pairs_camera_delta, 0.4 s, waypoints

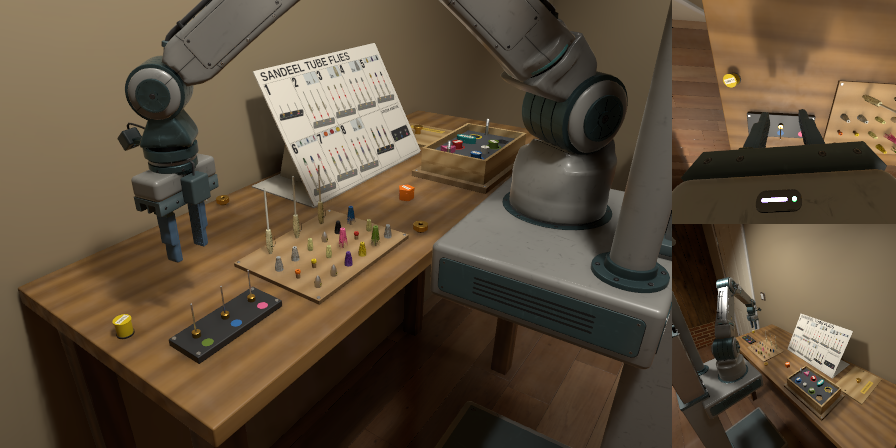R -213 30 770, 2 89 46, 49 -41 77, 41. Base. Camera 480, -3 -89 -46

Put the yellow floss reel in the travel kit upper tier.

position x=-85 y=+61 z=-33 rotation rx=-0.1 ry=+0.8 rz=+0.6 | base forward=+0 left=+0 turn_left=+0.0
